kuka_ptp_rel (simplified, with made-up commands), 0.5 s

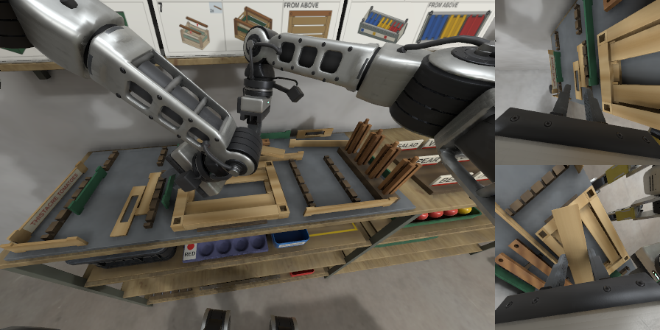R joints 99 3 -93 59 -68 98 159, 472 19 159, -24 5 -97, -95 20 25, 39. L joints 121 9 -129 119 -81 101 79, 356 197 134, 17 79 -59, -19 -56 -81, 26. Torso joints 409. Base. Camera 122 6 425, 71 6 -70, 8 -100 0

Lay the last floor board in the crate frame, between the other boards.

R: PTP_REL {A1 -0.36, A2 3.17, A3 -3.56, A4 19.24, A5 -9.99, A6 -10.60, A7 1.79}
R: GRIP(28.9)
L: PTP_REL {A1 1.55, A2 15.91, A3 -2.35, A4 4.46, A5 2.91, A6 -3.18, A7 7.77}
